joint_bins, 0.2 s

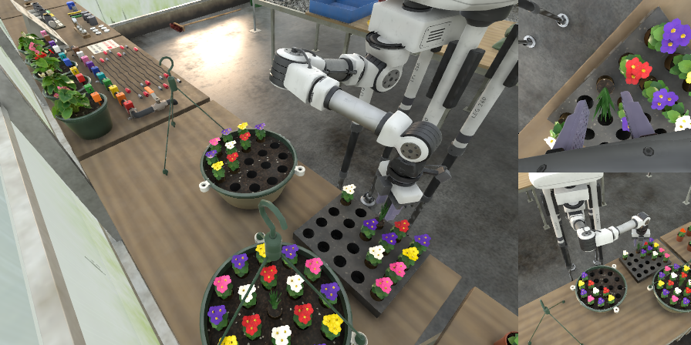R joints 2 106 -89 115 -74 85 -52, 475 368 965, -1 -1 -100, 26 97 -1, 42. Torso joints 633. Base. Camera 910 635 1557, -23 -64 -73, -92 39 -5

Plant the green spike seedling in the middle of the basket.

127 123 119 130 120 122 130 91 128 128 128 128
